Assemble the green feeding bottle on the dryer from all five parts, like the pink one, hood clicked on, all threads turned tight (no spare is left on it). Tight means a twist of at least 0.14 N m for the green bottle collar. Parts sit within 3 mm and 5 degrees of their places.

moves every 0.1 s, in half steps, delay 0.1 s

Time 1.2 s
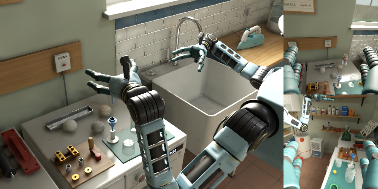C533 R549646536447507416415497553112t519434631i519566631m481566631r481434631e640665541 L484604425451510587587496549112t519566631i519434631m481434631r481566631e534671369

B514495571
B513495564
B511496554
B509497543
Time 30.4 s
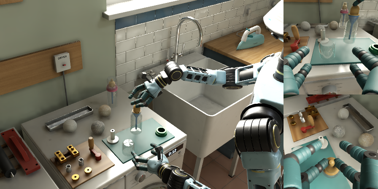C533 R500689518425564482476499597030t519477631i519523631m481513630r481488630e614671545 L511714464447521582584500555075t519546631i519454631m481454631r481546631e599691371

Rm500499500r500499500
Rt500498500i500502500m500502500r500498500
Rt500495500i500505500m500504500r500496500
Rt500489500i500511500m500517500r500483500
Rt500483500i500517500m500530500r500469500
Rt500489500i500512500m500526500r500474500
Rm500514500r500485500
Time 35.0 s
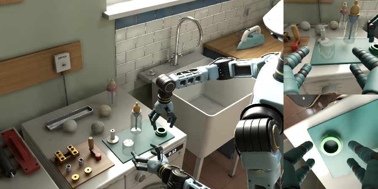C533 R533719517500600500404500473062t519461631i519539631m481540631r481461631e603659547 L511714464447521582584500555075t519546631i519454631m481454631r481546631e599691371

R501542499
R501544499
R503542500
R503538500501498501500
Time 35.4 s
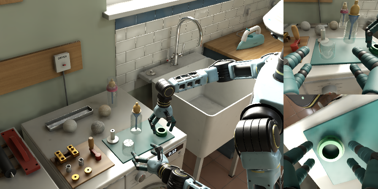C533 R532726517500600499404500473062t519461631i519539631m481540631r481461631e603662545 L511714464447521582584500555075t519546631i519454631m481454631r481546631e599691371

R504526499
hold
R501504499
hold
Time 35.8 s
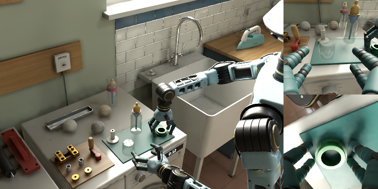C533 R533729517500600500404500473062t519461631i519539631m481540631r481461631e603663545 L511714464447521582584500555075t519546631i519454631m481454631r481546631e599691371

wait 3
Rt500506500i500494500m500494500r500506500
Rt500512500i500488500m500488500r500512500
Rm500488500r500512500
Rt500506499i500491499m500491499r500509499
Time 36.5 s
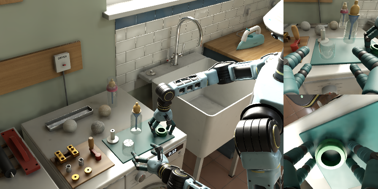C533 R533729517500600500404500473050t519467631i519533631m481533631r481467631e603663545 L511714464447520582584500555075t519546631i519454631m481454631r481546631e599691371

Rt500520494i500470490m500470490r500530490
Rt500529488i500457478m500457479r500543479
Rt500527490i500459480m500459480
Rt499523492i500462482m500463483r500539482
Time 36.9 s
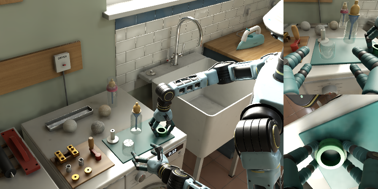C533 R533730517500600500404500473036t519475629i519527630m481526630r481472630e603663545 L511714464447521582584500555075t519546631i519454631m481454631r481546631e599692371

Rt499519494i500466485m500467486r500535485
Rt499517495i500468487m500469487r500533487
Rt499516495i500470488m500471488r500531488
Rt500515496i500471489m500472489r500530489
Ri500472490m500473490r500529489
R501486499500496500500t500514496i500473490r500529490
R500462500500486500500m500474490
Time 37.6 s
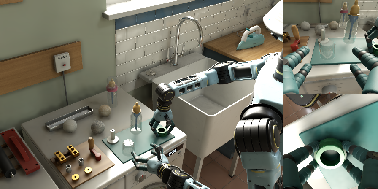C533 R533729517500600500404500473037t519474629i519527630m481526630r481472630e603663545 L511714464447521582584500555075t519546631i519454631m481454631r481546631e599692371

R493434501500476500500r500528490
R482410500500464500500r500529489
R469396501500458500500t499516496i500472490m500472490r500531489
R459388502500452500500t499517496i500470489m500471489r500532488
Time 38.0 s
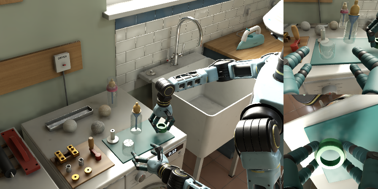C533 R531719517500600500409500459038t519473630i519527630m481527630r481472630e601658546 L511714464447520582584500555075t519546631i519454631m481454631r481546631e599691371

R453386502500452500500t499518495i500470488m500470488r500533487
R450384502501450499500
R450384502501450499500r500532488
R450382502500450500500
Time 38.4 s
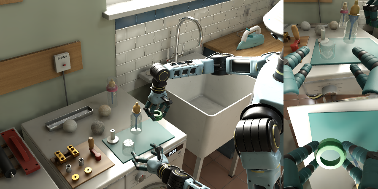C533 R523701518500600500423500436038t519473630i519527630m481526630r481472630e594649544 L511714464447521582584500555075t519546631i519454631m481454631r481546631e599691371

R450390502500452500500i500470489m500471489
R448400502501452501500
R443426503501452501500
R438460502501450501500
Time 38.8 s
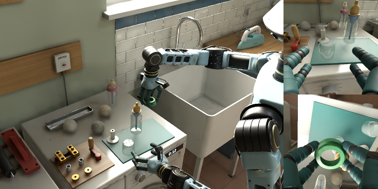C533 R514683519500600500444500417038t519473630i519527630m481527630r481472630e586639539 L511714464447520582584500555075t519546631i519454631m481454631r481546631e599691371

R438494502501454501500
R440520503501460501500
R456528502501452501500
R476520503500428503500
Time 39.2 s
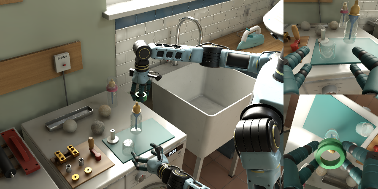C533 R504682519501600500466500406038t519473630i519527630m481527630r481472630e579635528 L511714464447521582584500555075t519546631i519454631m481454631r481546631e599691371

R493510501501424504500
R501504501500446503500t499517495i501471489m501471489r501531488
R504502502501474501500
R503500500
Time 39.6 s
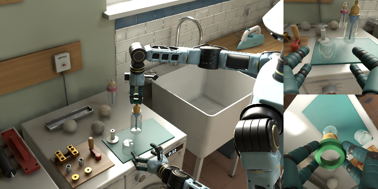C533 R502684519500600500502500400038t519473630i519527630m481527630r481472630e578635526 L511714464447520582584500555075t519546631i519454631m481454631r481546631e599691371

Rt499518495i501471489m501471489r501532488
hold
R503500500
R507510502500500503500
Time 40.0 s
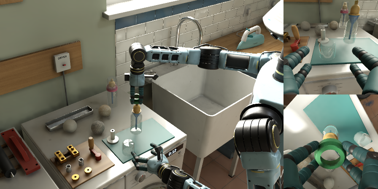C533 R502684519500600500503500400038t519473630i519527630m481527630r481472630e578635526 L511714464447520582584500555075t519546631i519454631m481454631r481546631e599691371

R508522503498498504500e508510517
R508542500497484503500
R507556502497468503500
R504560499499456501500i501471489m501471489r501531488
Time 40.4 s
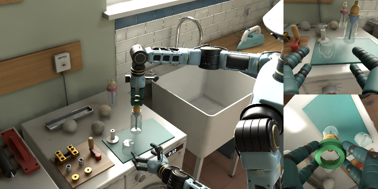C533 R502688519499600499508499400038t519473630i519527630m481527630r481472630e579637528 L511714464447521582584500555075t519546631i519454631m481454631r481546631e599691371

R504556499499450501500
R501542499500450500500
R504532499500450500500i501471489m501471489r501531488
R503524500501450501500i501471489m501471489r501531488
